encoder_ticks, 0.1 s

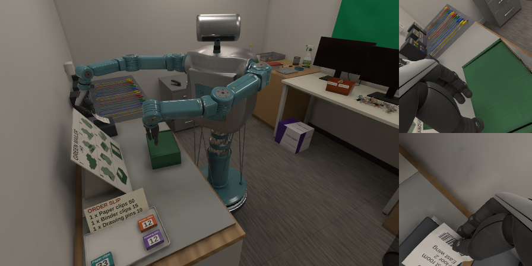R joints 97 66 -87 63 82 -78 27, 526 -544 961, -33 18 -93, 81 -45 -38, 0, tips 15 39 124, 22 49 125, 4 50 125. L joints 89 -5 -75 39 108 -84 -77, 527 -68 950, -1 0 -100, 48 88 0, 36, tips 15 -21 124, 21 -72 125, 4 -73 125. Torso joints 282. Base. Camera 1079 555 1493, -70 -47 -54, -55 84 -1
3149,2797,1058,2767,2981,1163,2358,0,15,39,124,22,49,125,4,50,125,3063,1989,1198,2493,3277,1092,1172,36,15,-21,124,21,-72,125,4,-73,125,282,0,0,2048

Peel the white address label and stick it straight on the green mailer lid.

3190,2842,1050,2853,2973,1134,2397,0,17,55,118,20,38,121,4,46,123,3064,1990,1198,2497,3277,1093,1175,36,15,-21,125,21,-72,125,4,-73,125,281,0,0,2048
